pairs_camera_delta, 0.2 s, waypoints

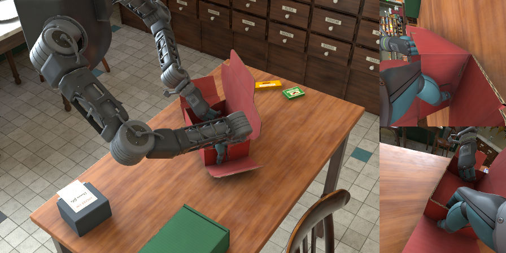R 96 113 1553, -6 86 51, -23 -51 83, 0, tips 13 37 124, 17 48 124, 2 50 125, -14 50 122. L 94 -40 1725, 71 32 63, -25 -73 64, 0, tips 20 -38 124, 26 -51 124, 4 -47 123, -11 -49 120. Base. Camera 1914, -5 -76 -65

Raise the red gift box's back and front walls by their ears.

R: position x=-8 y=+2 z=+3 rotation rx=+0.5 ry=+4.4 rz=+3.2 thumb thumb_x=+4 thumb_y=+31 thumb_z=-15 index index_x=+2 index_y=-11 index_z=-5 middle middle_x=+2 middle_y=-8 middle_z=-5 ring ring_x=+2 ring_y=-7 ring_z=-3 | L: position x=+17 y=+2 z=+8 rotation rx=+1.2 ry=+3.9 rz=+3.9 thumb thumb_x=+0 thumb_y=-28 thumb_z=-13 index index_x=-6 index_y=+12 index_z=-6 middle middle_x=+0 middle_y=+4 middle_z=-2 ring ring_x=+0 ring_y=+1 ring_z=+0 | base forward=+0 left=+0 turn_left=+0.0
